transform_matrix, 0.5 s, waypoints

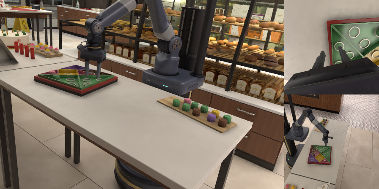R 526 -117 907, 0 -1 -100, 42 -91 0, 46. Base. Camera 1285 745 1269, -75 -55 -36, -62 78 11
matrix: 0.907 0.421 -0.004 0.526 0.421 -0.907 -0.007 -0.117 -0.007 0.004 -1.000 0.907; gripper: 0.046
base: 0.000 0.000 0.000

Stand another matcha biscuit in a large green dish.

matrix: 0.900 0.436 -0.008 0.446 0.436 -0.900 -0.001 0.054 -0.007 -0.003 -1.000 0.908
